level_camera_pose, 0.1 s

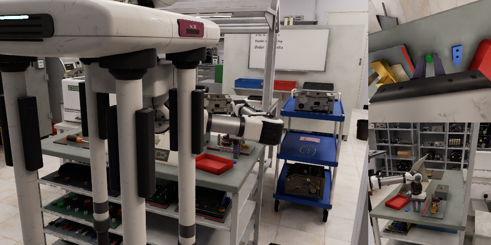R 246 501 1346, 1 100 0, -42 0 -91, 19. Base. Camera 514, 0 25 97, 100 -1 0
R561625586501600500458500409019 B500500500

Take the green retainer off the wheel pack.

R561626586501600500458500409031
